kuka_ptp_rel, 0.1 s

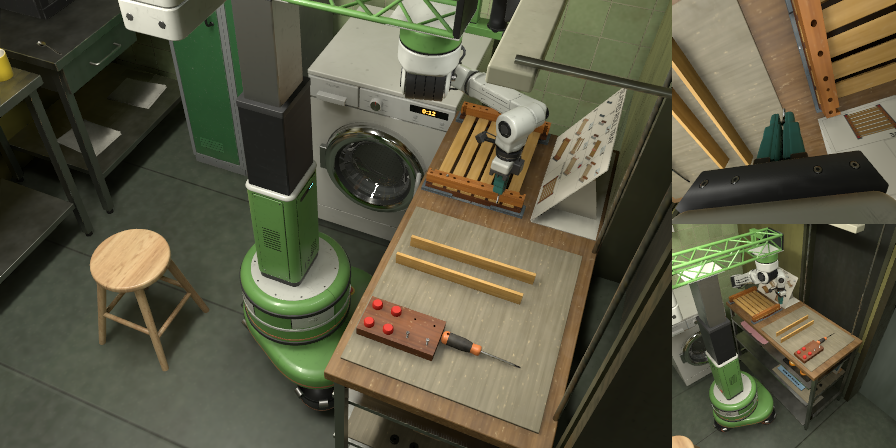R joints -104 62 109 134 -57 -97 -23, 546 114 1018, 0 0 -100, 17 98 0, 7. Torso joints 605. Base. Camera 673 -1287 2311, -28 62 -73, 91 40 -1

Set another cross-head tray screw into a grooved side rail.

PTP_REL {A1 -2.11, A2 0.50, A3 -1.34, A4 -2.43, A5 -1.04, A6 0.73, A7 0.08}
GRIP(0.0)
